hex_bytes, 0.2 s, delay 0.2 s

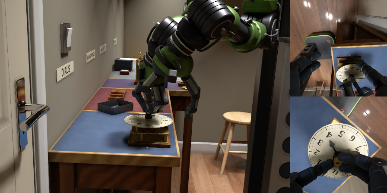R 20 266 945, 0 100 0, 66 0 -75, 7, tips 0 -17 130, 12 7 131, -12 7 131. L 66 207 784, 1 97 24, -99 -3 16, 74, tips 0 46 146, 12 -45 147, -12 -46 146. Base. Camera 349, 1 23 97, 100 -3 0

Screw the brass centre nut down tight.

800800800800800800FFF8008008018007EC7EF8007E77F08008008008008008006A3800800800800800800800800800800800800
